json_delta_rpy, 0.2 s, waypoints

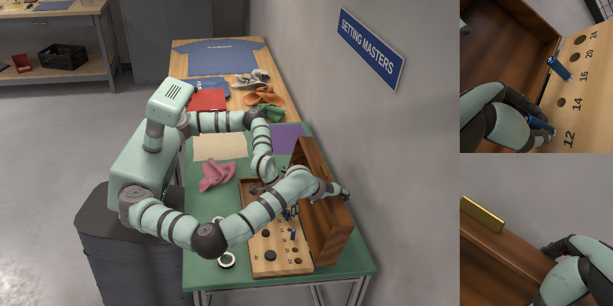R 693 -98 1044, 7 34 -94, 95 25 16, 81, tips 13 -10 103, 18 91 103, 3 90 105. L 572 -56 908, 4 -2 -100, -93 36 -5, 6, tips 12 -31 105, 18 -51 106, 3 -48 105. Base. Camera 539 -955 1847, -14 79 -60, 99 16 -2

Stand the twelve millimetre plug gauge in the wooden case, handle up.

{"right": {"position": {"x": -0.4, "y": -0.5, "z": -0.6}, "rotation": {"roll": 0.0, "pitch": 0.0, "yaw": -0.1}, "thumb": {"thumb_x": 0.1, "thumb_y": 0.4, "thumb_z": 0.6}, "index": {"index_x": -0.8, "index_y": 0.1, "index_z": -1.0}}, "left": {"position": {"x": -0.5, "y": 0.5, "z": -0.8}, "grip": 0.09, "thumb": {"thumb_x": 0.0, "thumb_y": 1.1, "thumb_z": 0.1}, "index": {"index_x": -0.6, "index_y": -1.0, "index_z": 0.0}, "middle": {"middle_x": 0.0, "middle_y": -1.5, "middle_z": 0.0}}}
